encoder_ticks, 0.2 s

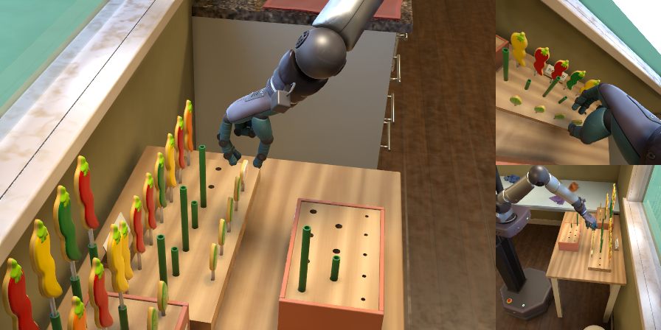R joints -1 55 39 95 82 -41 -78, 583 245 211, -1 0 -100, 100 -2 -1, 25, tips 15 27 124, 24 67 125, 6 67 125, -10 40 66, -22 39 59. Torso joints 821. Base. Camera 250 1181 863, 28 -78 -56, -94 -34 2
2034,2670,2497,3133,2981,1579,1158,25,15,27,124,24,67,125,6,67,125,-10,40,66,-22,39,59,821,0,0,2048

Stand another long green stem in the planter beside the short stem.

2064,2711,2482,3025,3033,1591,1055,26,15,26,125,24,67,125,6,67,125,-10,40,66,-22,39,59,821,0,0,2048
